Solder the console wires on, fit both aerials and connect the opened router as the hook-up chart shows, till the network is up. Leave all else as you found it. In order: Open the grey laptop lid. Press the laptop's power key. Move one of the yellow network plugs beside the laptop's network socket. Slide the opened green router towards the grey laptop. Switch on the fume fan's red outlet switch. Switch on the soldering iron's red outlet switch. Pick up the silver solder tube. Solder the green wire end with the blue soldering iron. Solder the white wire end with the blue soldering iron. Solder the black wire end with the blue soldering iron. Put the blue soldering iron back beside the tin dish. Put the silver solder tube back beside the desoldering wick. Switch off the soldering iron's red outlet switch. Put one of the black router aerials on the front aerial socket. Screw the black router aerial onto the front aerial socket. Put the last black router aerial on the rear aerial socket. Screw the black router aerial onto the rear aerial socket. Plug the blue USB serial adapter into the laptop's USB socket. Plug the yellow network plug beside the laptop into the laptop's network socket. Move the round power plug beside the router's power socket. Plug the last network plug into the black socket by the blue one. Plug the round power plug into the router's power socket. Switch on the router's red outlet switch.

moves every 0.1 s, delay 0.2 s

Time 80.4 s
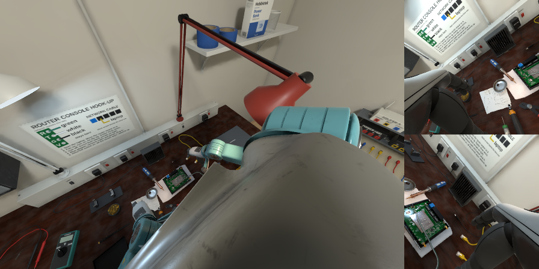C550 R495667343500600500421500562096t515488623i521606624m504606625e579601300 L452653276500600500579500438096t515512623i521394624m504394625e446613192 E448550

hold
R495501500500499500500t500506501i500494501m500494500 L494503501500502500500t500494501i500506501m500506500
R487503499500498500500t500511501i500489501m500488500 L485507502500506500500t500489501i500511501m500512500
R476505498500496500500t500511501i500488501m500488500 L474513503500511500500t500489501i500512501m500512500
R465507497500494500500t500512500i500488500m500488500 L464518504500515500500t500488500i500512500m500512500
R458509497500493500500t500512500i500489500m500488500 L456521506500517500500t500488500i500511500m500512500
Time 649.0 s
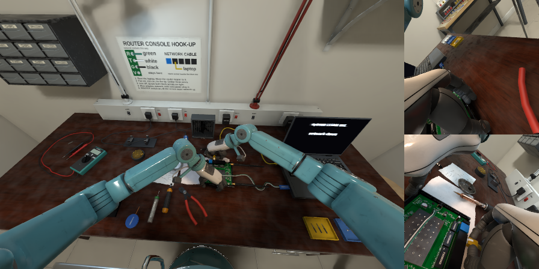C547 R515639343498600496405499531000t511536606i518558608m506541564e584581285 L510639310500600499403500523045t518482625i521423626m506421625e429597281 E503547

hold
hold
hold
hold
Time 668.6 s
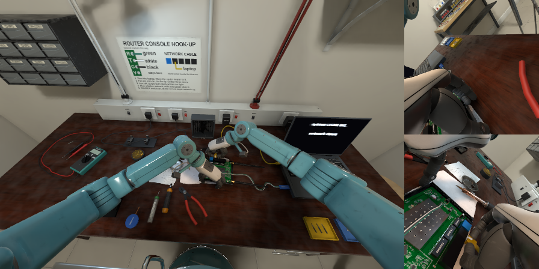C547 R517640347500600499402500518000t518535606i519557608m505538567e579580288 L510638313500600500404500528047t515484625i521423626m505422625e430595283 E503547

R501501494499508500500e511500496 Lt498501500
R501501494499508500500
R500502494 L500500503
R498503494499500499500
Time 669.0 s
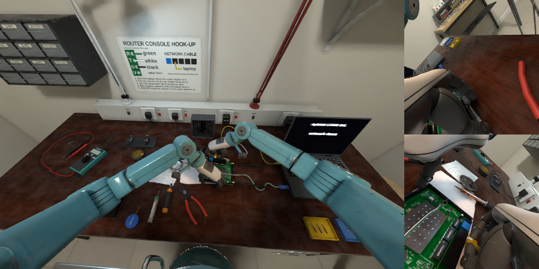C547 R517640346499600499404500527000t516535606i518557608m505538567e583580286 L510638312500600499404500529047t516484625i521423626m506422625e430595283 E503547

R496502494500495499500
R495502494500493500500
R497501494499496500500
R498501495499501499500 Lt496501500
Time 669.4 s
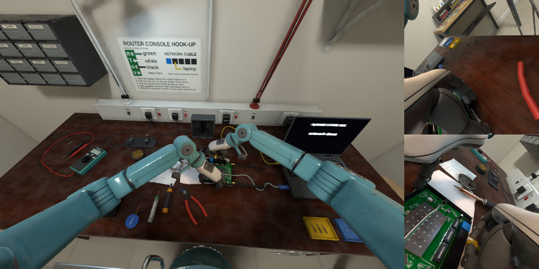C547 R517640346499600499403500525000t516535606i518557608m505538567e583580287 L510638312500600499404500529047t517484625i521423626m506421625e430595283 E503547

R499501495 Lt494501500
Lt493501500
Lt492501499
hold
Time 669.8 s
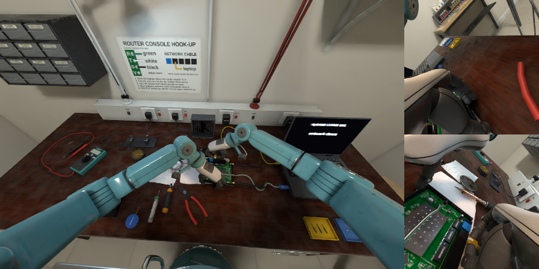C547 R517640345500600499403500525000t516535606i518557608m505538567e583580287 L510638312500600499404500529047t517484625i521423626m506421625e430595283 E503547

hold
hold
hold
hold
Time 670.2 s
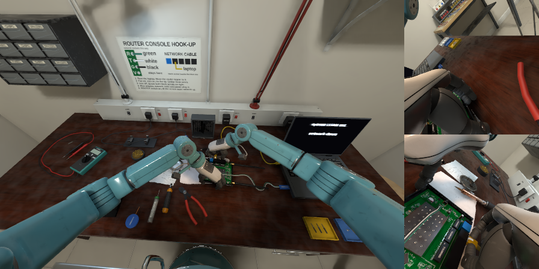C547 R517640345500600499403500525000t516535606i518557608m505538567e583580287 L510639312500600499404500529047t516484625i521423626m506421625e429595283 E503547

hold
hold
hold
hold
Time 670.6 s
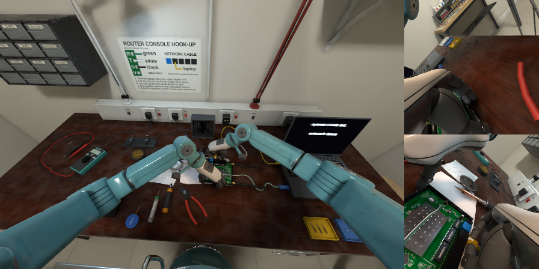C547 R517640345500600499403500525000t516535606i518557608m505538567e583580287 L510639312500600499404500529047t516484625i521423626m506421625e429595282 E503547

hold
hold
hold
hold
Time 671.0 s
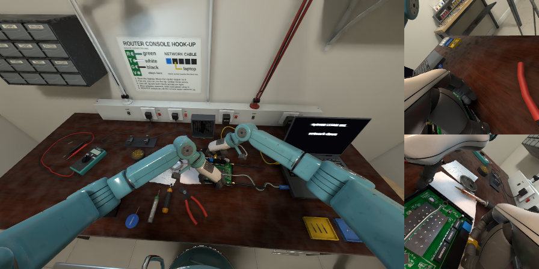C547 R517640345500600499403500525000t516535606i518557608m505538567e583580287 L510639312500600499404500529047t516484625i521423626m506421625e429595282 E503547

hold
R498502497
R499502500
R499501503
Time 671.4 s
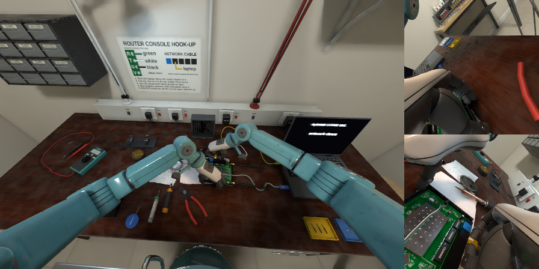C547 R517640345500600499403500525000t516535606i518557608m505538567e583580287 L510639312500600499404500529047t516484625i521423626m506421625e429595283 E503547

R500501505
R500501506 Lt500501500
R500500504 L501500502t503501500
Lt505501500
